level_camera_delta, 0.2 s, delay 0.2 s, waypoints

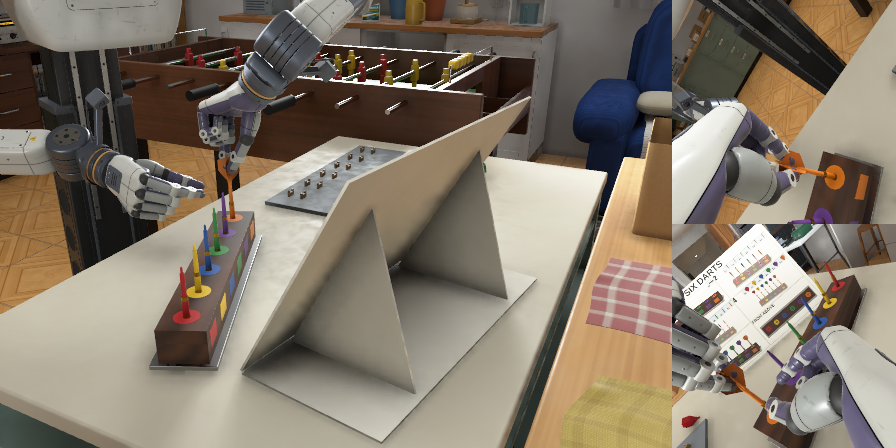R -221 343 935, 94 28 19, 19 0 -98, 7, tips 15 31 124, 15 63 126, 7 43 74, -10 40 66, -22 39 59. L -169 305 948, -21 97 -10, 71 8 -70, 0, tips 15 -37 124, 17 -54 125, 6 -45 62, -10 -43 56, -22 -42 50. Base. Camera 448, 0 40 92, 100 0 0

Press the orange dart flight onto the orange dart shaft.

R500500500500500500501t500500500i500500500m500500500r500500500l500500500 L500502500498500500506t500510500i499489500m500500502r500500502l501501501 B500500500
